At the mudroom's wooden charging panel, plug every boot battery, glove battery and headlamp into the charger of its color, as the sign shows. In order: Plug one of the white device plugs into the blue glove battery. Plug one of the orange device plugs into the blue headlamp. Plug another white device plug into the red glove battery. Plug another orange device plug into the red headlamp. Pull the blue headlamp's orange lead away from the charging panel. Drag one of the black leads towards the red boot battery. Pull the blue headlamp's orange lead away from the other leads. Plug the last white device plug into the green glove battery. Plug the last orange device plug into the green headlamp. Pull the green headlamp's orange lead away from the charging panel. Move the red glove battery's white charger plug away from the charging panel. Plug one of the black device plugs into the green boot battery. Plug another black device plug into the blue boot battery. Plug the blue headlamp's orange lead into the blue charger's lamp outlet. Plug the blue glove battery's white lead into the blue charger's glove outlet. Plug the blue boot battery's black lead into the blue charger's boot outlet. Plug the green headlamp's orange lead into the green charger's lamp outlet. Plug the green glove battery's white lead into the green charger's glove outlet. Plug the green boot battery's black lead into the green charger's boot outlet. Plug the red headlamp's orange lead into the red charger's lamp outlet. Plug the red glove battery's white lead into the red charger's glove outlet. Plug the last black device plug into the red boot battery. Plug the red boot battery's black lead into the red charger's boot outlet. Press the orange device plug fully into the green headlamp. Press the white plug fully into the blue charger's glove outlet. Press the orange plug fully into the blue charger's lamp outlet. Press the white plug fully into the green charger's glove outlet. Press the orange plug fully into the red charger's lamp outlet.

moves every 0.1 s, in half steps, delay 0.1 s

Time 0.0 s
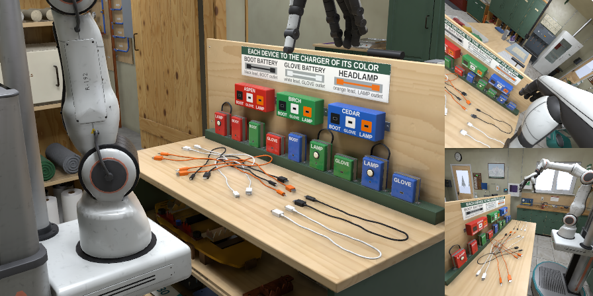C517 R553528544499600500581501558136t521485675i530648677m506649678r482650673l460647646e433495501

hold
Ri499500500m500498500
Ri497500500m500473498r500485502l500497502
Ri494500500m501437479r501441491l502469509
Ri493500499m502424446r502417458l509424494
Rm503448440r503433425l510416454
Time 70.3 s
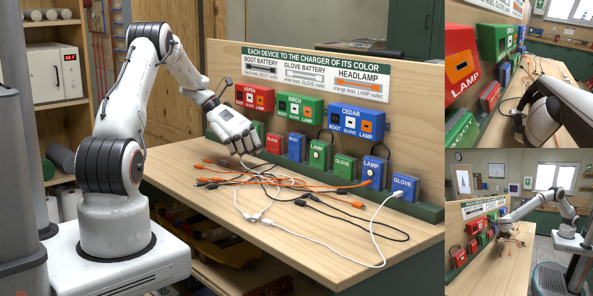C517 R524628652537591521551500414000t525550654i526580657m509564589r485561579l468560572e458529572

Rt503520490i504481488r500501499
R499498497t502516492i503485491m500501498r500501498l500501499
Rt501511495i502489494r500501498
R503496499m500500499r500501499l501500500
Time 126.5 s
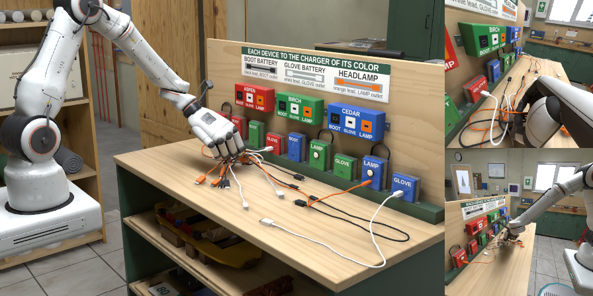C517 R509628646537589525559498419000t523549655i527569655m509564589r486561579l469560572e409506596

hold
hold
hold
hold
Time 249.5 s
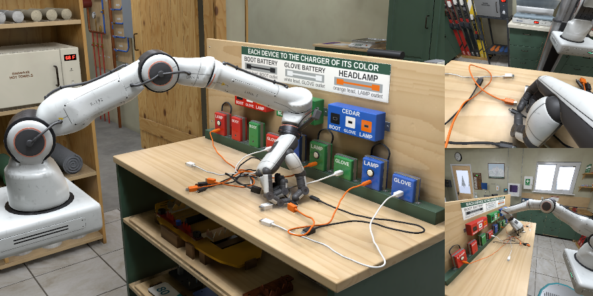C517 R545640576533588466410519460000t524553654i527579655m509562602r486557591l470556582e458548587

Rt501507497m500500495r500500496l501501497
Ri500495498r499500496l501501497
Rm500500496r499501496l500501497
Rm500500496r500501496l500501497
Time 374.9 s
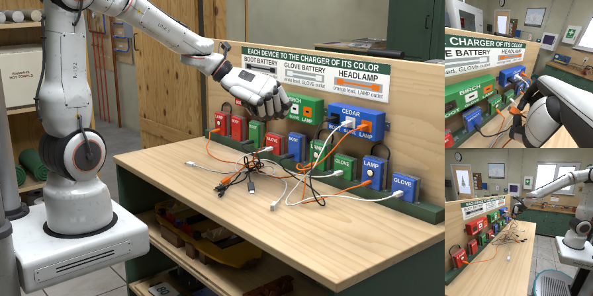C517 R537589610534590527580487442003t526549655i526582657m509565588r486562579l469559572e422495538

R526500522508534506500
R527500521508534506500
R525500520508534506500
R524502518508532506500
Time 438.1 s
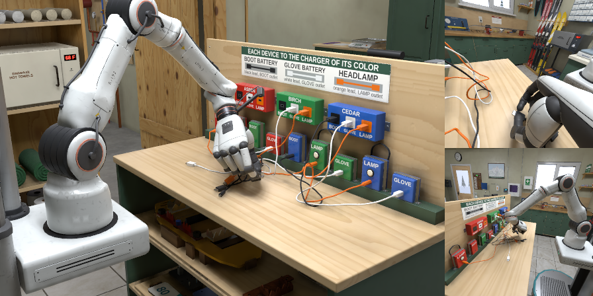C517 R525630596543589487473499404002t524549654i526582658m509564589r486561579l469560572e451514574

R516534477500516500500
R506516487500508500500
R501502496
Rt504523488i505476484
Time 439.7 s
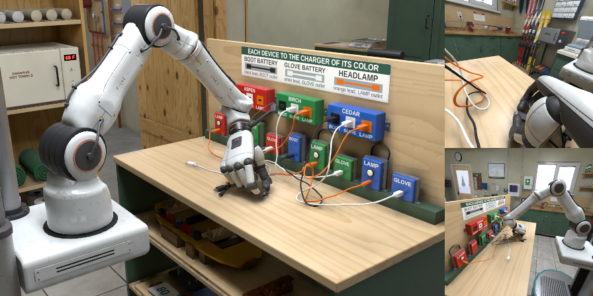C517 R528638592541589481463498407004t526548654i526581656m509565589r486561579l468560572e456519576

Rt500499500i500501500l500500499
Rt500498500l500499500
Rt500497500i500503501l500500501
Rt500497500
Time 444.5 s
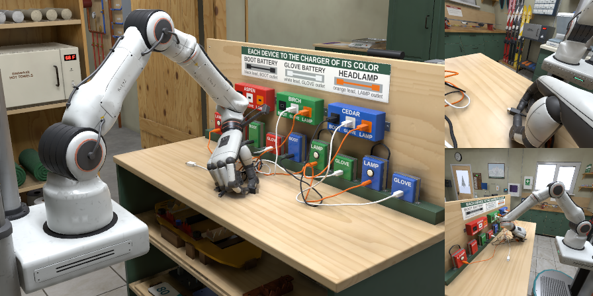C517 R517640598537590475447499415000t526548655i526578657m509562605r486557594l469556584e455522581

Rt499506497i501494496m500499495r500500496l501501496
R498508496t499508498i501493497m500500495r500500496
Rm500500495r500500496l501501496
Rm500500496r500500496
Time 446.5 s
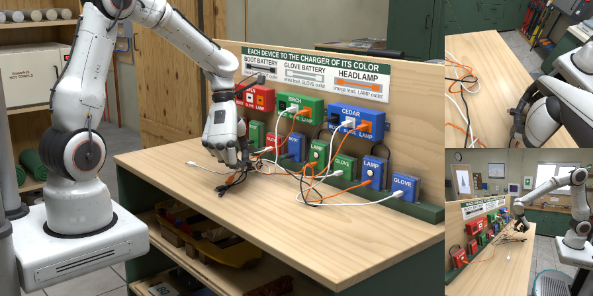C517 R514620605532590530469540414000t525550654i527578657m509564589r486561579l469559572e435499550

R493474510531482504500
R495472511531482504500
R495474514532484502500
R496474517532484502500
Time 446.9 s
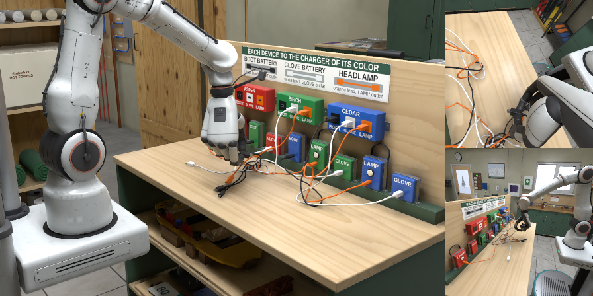C517 R512614610525581554478559422000t525550654i527578657m509564589r486561579l469559572e428496541

R498476518531482504500
R500474517533482505500
R502476518533484505500
R502476518532484502500
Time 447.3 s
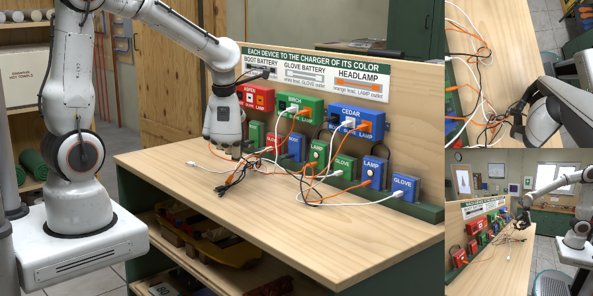C517 R511608615515566574485575436000t525550654i527578657m509564589r486561579l469559572e425495537

R503476521532484502500
R504476522532482502500
R506474523531482504500
R508474524531484504500
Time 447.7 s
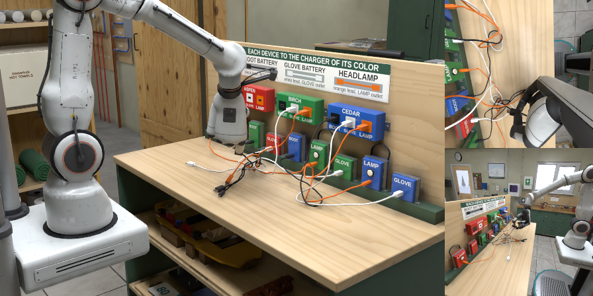C517 R511602621504547588490588453000t525551654i527578657m509564589r486561579l469559572e426495537

R510472528534484504500
R515472532534482504500
R523470535532482502500
R531472543531484504500
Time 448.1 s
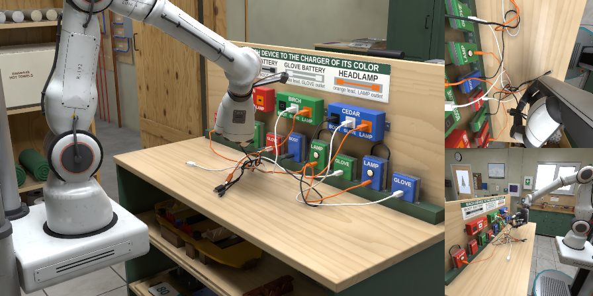C517 R514595628491525596493596474000t525551654i527578657m509564589r486561579l469559572e435497539

R548474554527486503500
R559480559521490502500
R556486550513494502500
R543492536
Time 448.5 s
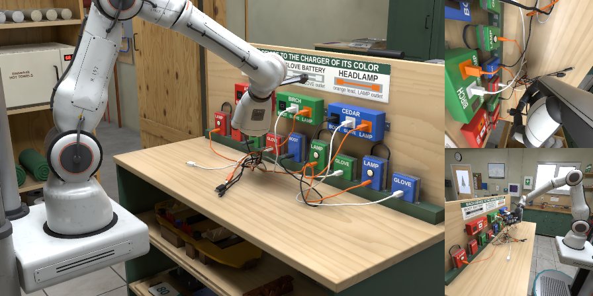C517 R524589640481508598492599490000t525551654i527578657m509564589r486561579l469559572e450503545

R521496519
R506498506503502499500t503523488
R498500499
hold
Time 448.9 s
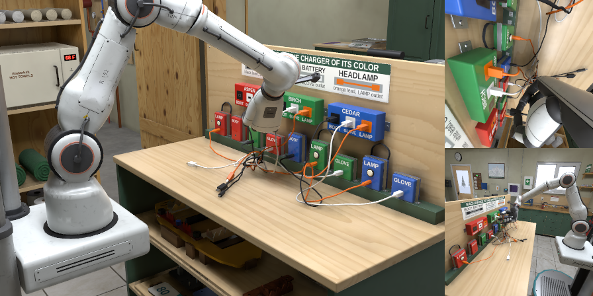C517 R529588644481506598493599493000t525551654i527578657m509564589r486561579l469559572e453504547

hold
hold
hold
R496498499
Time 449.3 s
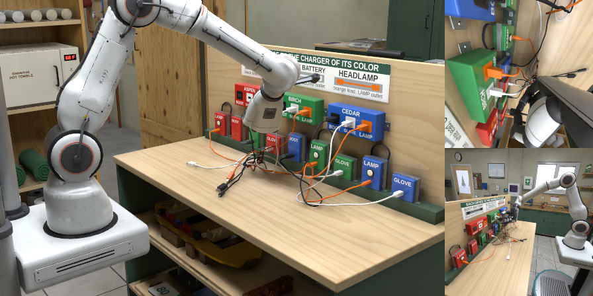C517 R529589644481506598492599493000t525551654i527578657m509564589r486561579l469559572e453504547

hold
hold
hold
R519498511493502507500
R537498520487504513500
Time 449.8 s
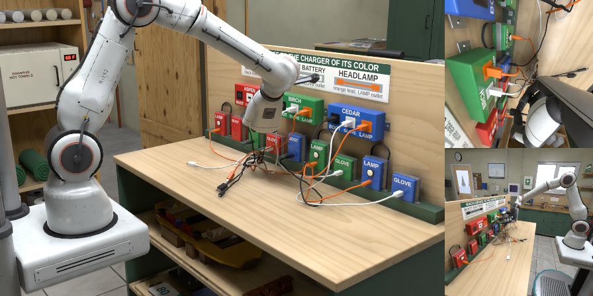C517 R529589644482506598492599492000t525551654i527578657m509564589r486561579l469559572e454505547

R530498516489502509500
R511498505t503524488i505476485
hold
hold
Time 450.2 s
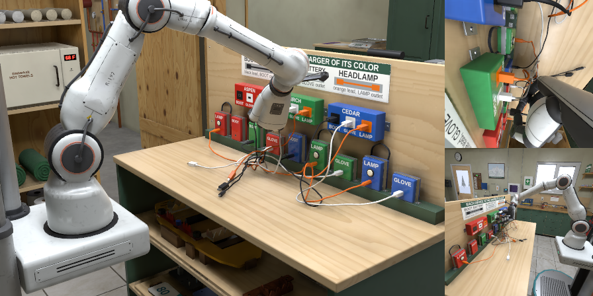C517 R534589647482512598486598486000t524551654i526578657m509564589r486561579l469559572e457507550

hold
Rt503525487i505475484
R503496502
R513496506
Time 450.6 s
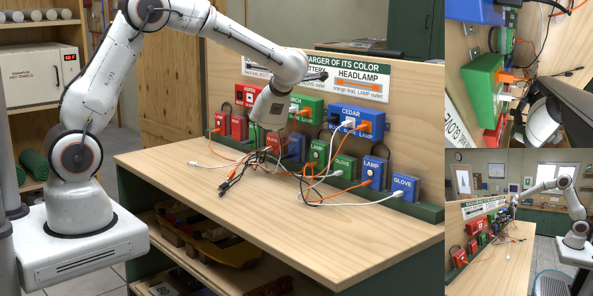C517 R534589647483511598486598486000t524551655i526578658m509564589r486561579l469559572e458507550

R518496510501500498500
R513498509
R508498506
R505498503
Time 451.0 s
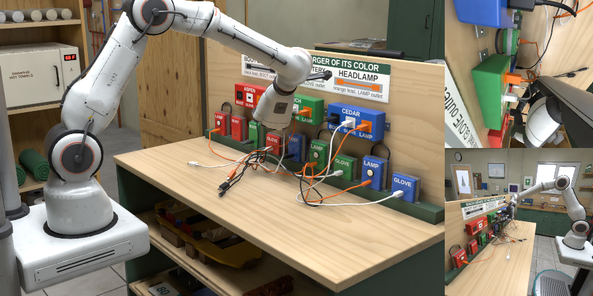C517 R537589649482511598487598487000t524551655i527578658m509564589r486561579l469559572e460509551

R505496503
R505498503
R505498503501502498500
hold
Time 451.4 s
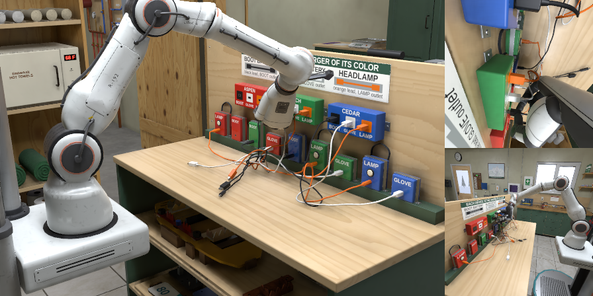C517 R539589650483511598487598487000t523551654i527578658m509564589r486561579l469559572e461510551

hold
hold
hold
hold
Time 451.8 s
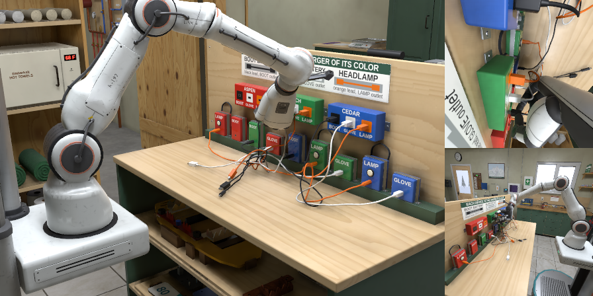C517 R539589650484511598487598487000t522551654i527578658m509564589r486561579l469559572e461510551

R502498504t507528485i506471480
R506496506499498497500t507531482i506469477
R507496507
R509498508
R508498510t509531482
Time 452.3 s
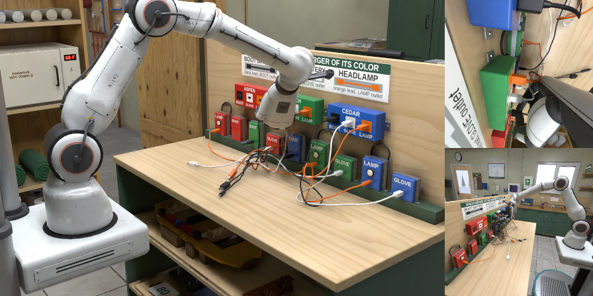C517 R540589651483511598488598487000t520552654i526578658m509564589r486561579l469559572e461510552

R504496508
R504496508
R506496509
R508496510
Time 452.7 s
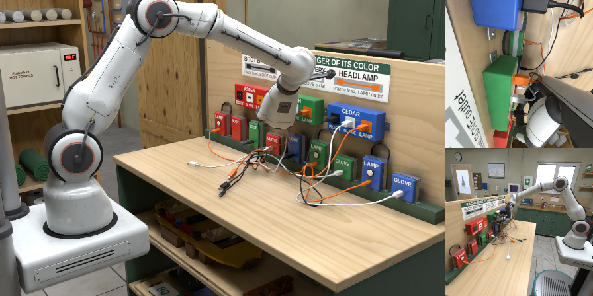C517 R541589651484511598488598487000t520552654i526578658m509564589r486561579l469559572e462511552

R506496509
R504496508499498497500
hold
hold
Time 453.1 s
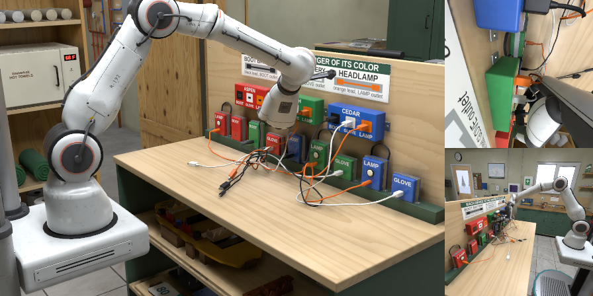C517 R542589652485511598488598487000t520552654i526578658m509564589r486561579l469559572e462511552

hold
hold
hold
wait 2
R496496502t508529484i506470479
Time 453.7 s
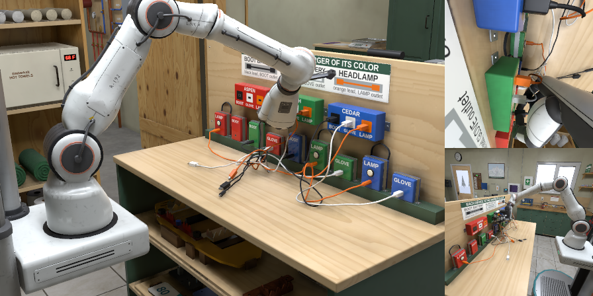C517 R541589652485511598488598487000t520552654i526578658m509564589r486561579l469559572e462511552

R489496498t508527485i506472480
R474496485t508526486i506473481
R457496471t507525487i505474482
R438500453497498501500i505474483
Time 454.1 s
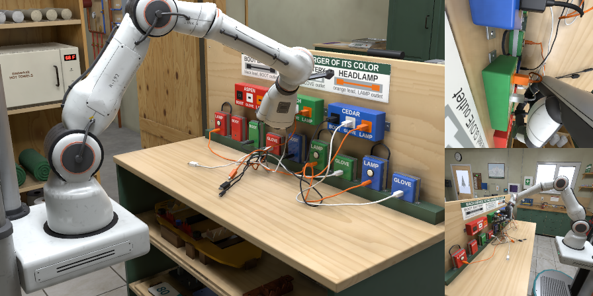C517 R538589650484511598489598487000t520551654i526578658m509564589r486561579l469559572e458508550

R424504441496500499500t507524487i505475483
R418510432493502500500t507524488
R422516430488504499500i504476484
R437524436477510499500
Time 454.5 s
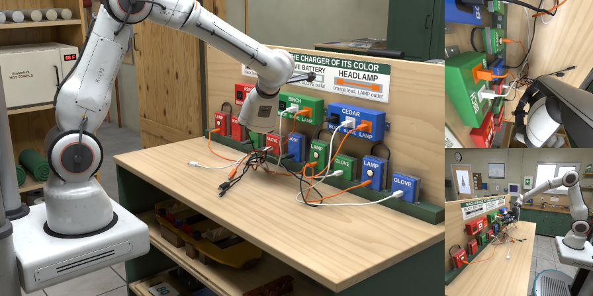C517 R522590637486515598489598484000t521551654i527578658m509564589r486561579l469559572e443499542

R450528445468514498500
R465528455466514496500
R475530462465516498500
R485530468465516498500
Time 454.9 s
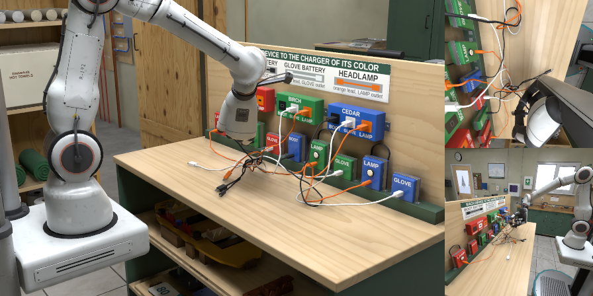C517 R513598626497535594488593465000t521552654i527578658m509564589r486561579l469559572e430496538

R489528471463516497500
R492526473463516497500
R493524474465518498500
R497524476466518496500
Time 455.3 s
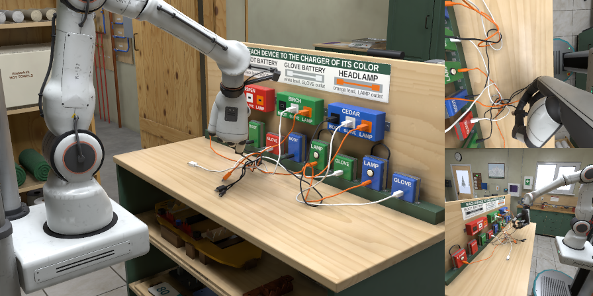C517 R512605619509558581484581444000t521552654i527578658m509564589r486561579l469559572e426495538

R497524476466518496500
R498524477466518496500
R502522479465518495500
R503524481463518497500
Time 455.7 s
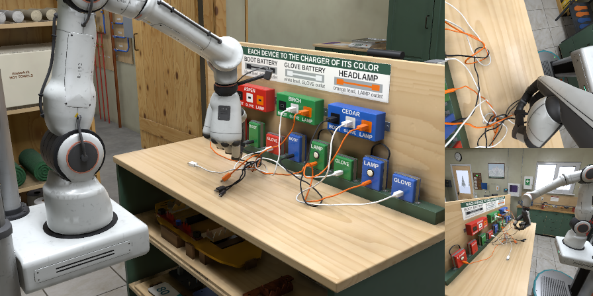C517 R512611613520575563478566428000t521552654i527578658m509564589r486561579l469559572e428496541

R503526481465518498500
R504526483466518496500
R506524484466518496500
R506524487466518496500
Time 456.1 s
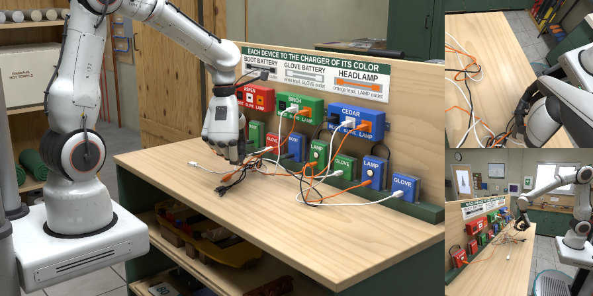C517 R513617607528588539469547417000t521552654i527578658m509564589r486561579l469559572e435499550

R506524487466518496500
R505522489466516496500
R505522489466516496500
R506524487466518496500
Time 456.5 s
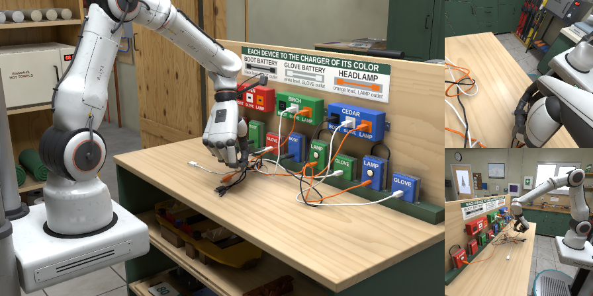C517 R515622604534593512459526412000t521552654i527578658m509564589r486561579l469559572e443505562

R506528487467518495500
R510540485467518495500
R511552483469516496500
R510558485476510496500
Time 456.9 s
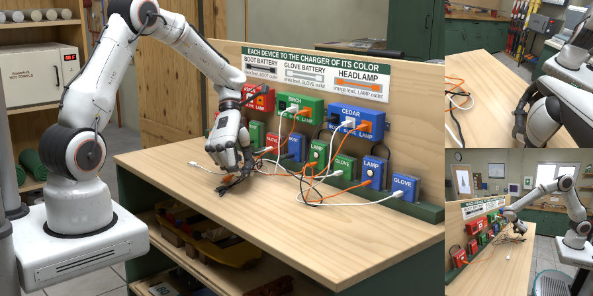C517 R517630599536592484448505415000t521552654i527578658m509564589r486561579l469559572e452516575

R507556490485506497500t506519491i504480487l500501500
R503538492
R501520496t506521490i505478486
Rt506523488i505476484l501500500
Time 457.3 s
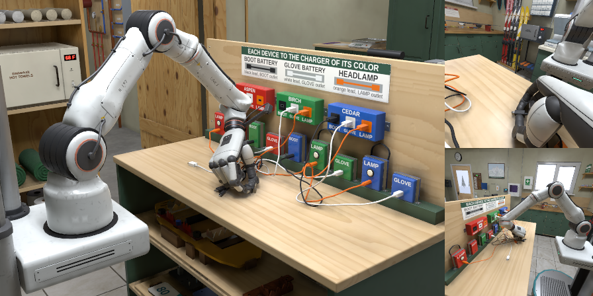C517 R518639597537589473444498417000t522551654i526578658m509564589r486561579l468560572e456522581

R499506497
Rt505523489
hold
Rt504517492i503482489
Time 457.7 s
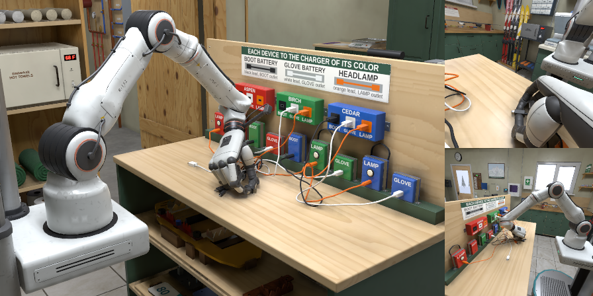C517 R518639597537589474445499417000t522551654i527578658m509564589r486561579l469560572e456522581

Rt501506498i501493497
Rt500499500i500501500
Rt500499500
Rt500498500i500502500
Rt500497500i500502500
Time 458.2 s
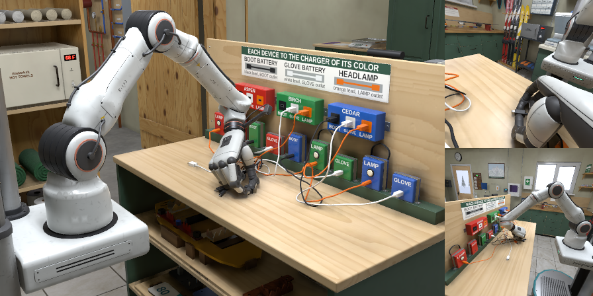C517 R518640597537589474445498417000t522550653i527579658m509564589r486561579l469560572e456522581

Rt501493501i499507500m500499503r500499502l500499502
Rt501492502i498509500m500499508l501496504
Rt502493502i498508499m500499508r500497508l500498506
Rt501494502i498506500m499500509r500498505l501497505
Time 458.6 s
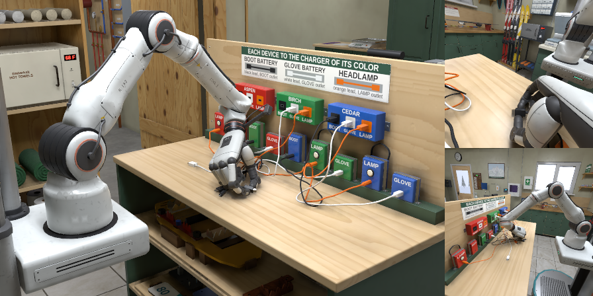C517 R518640597537589474445498417009t524545653i525587656m509563596r486559583l469557576e456522581

R498502499t501495502i499503500m499500508r500496506l501499507
R491504503t500503501i499500500m500499507r500499508l501499507
R483504508t500508499i501495499m500500502r500500504l501500503
R484504506t499512497i501492497m500500496r500502498l501501497
